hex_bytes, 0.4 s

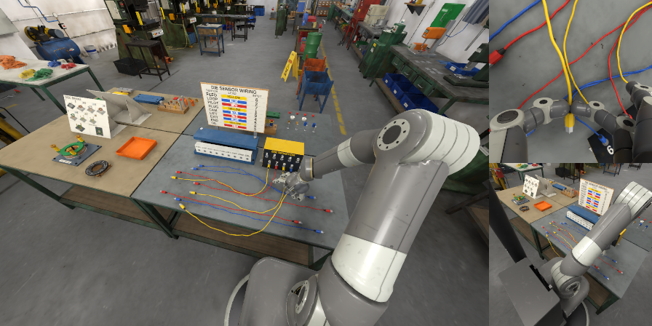R 253 790 497, -13 97 20, -59 -24 77, 0, tips 0 -14 158, 30 95 176, 0 10 160, -30 94 176. Base. Camera 889, 0 74 67, 100 0 0

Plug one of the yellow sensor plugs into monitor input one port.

7E5C9F8606F18F648DFFF8007F880C8007F38108008158188007FF80E800800800
